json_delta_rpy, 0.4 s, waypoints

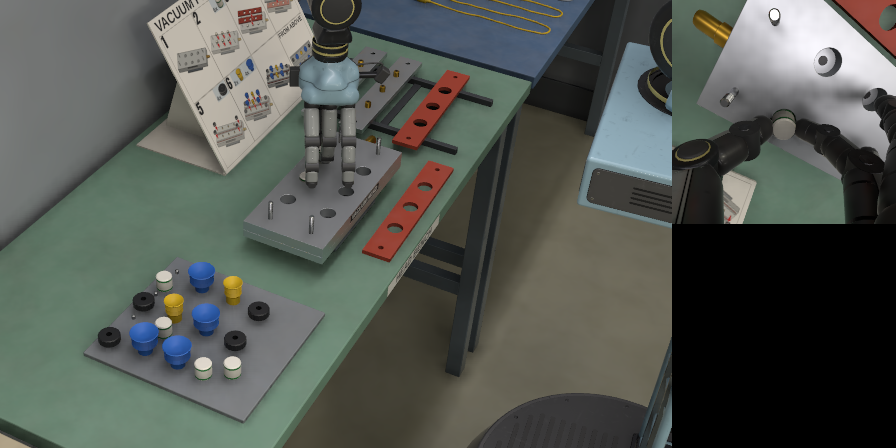R 624 1 84, -1 3 -100, -44 90 4, 19, tips 0 -23 175, 30 95 176, 0 20 178, -30 94 176. Base. Camera 105 1472 1144, 25 -75 -62, -93 -35 5

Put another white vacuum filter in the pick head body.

{"arm": {"position": {"x": -0.2, "y": -0.2, "z": -1.6}, "grip": 0.03, "thumb": {"thumb_x": 0.0, "thumb_y": 8.0, "thumb_z": -2.0}, "index": {"index_x": 0.0, "index_y": -0.3, "index_z": 0.2}, "middle": {"middle_x": 0.0, "middle_y": -13.0, "middle_z": -4.0}, "ring": {"ring_x": 0.0, "ring_y": 0.1, "ring_z": -0.1}}, "base": {"forward": -0.9, "left": 0.0, "turn_left": 0.0}}
